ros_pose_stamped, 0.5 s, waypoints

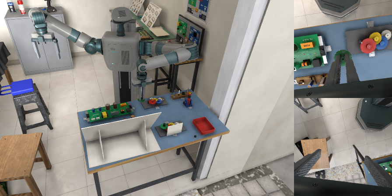R 405 -447 343, 0 0 -100, 0 100 0, 128. L 492 198 98, 1 0 -100, -40 92 0, 13. Base. Camera 1703 266 1013, -80 -2 -60, -5 100 3
right_pose: {position: {x: 0.4048, y: -0.4466, z: 0.3430}, orientation: {x: 0.000, y: -1.000, z: -0.002, w: 0.001}}
right_gripper: {position: 0.1280}
left_pose: {position: {x: 0.4924, y: 0.1978, z: 0.0983}, orientation: {x: -0.204, y: 0.979, z: -0.001, w: 0.004}}
left_gripper: {position: 0.0133}
base: {forward: 0.0000, left: 0.0000, turn_left: 0.000}

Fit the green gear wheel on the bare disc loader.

right_pose: {position: {x: 0.4047, y: -0.4460, z: 0.3433}, orientation: {x: 0.000, y: -1.000, z: 0.000, w: 0.002}}
left_pose: {position: {x: 0.4378, y: 0.2481, z: 0.0760}, orientation: {x: -0.205, y: 0.979, z: 0.003, w: 0.000}}
left_gripper: {position: 0.0003}
